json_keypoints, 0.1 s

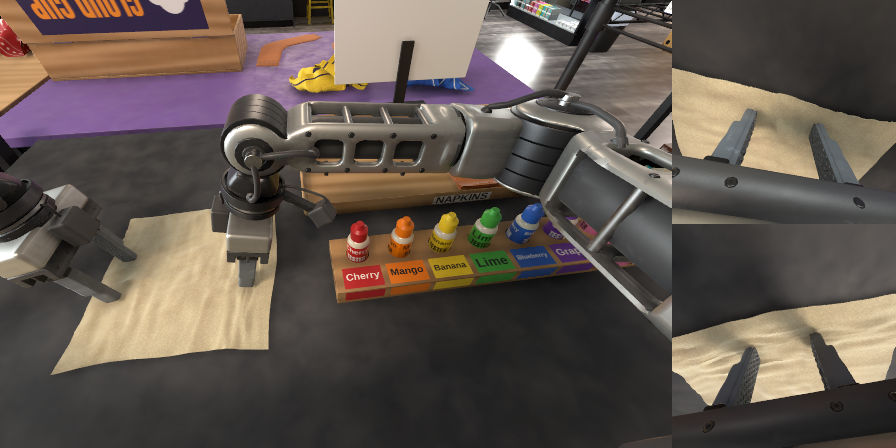R 377 84 17, 0 26 -97, -100 1 0, 54. L 380 268 17, 0 -26 -97, 100 -1 0, 56. Base. Head -8 48. Camera 118 -11 369, 66 -9 -74, -14 -99 0
{"right": {"points": [376.6, 52.4, 133.0, 413.8, 83.1, 17.2, 340.2, 83.9, 17.1]}, "left": {"points": [380.9, 298.4, 133.2, 418.5, 267.3, 17.1, 342.5, 268.1, 17.2]}, "base": [0.0, 0.0, 0.000], "head": [-0.138, 0.837]}

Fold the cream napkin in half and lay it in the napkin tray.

{"right": {"points": [376.6, 52.4, 130.2, 413.9, 83.2, 14.3, 340.3, 84.0, 14.3]}, "left": {"points": [381.0, 298.0, 130.7, 418.5, 267.3, 14.6, 342.5, 268.1, 14.7]}, "head": [-0.141, 0.835]}
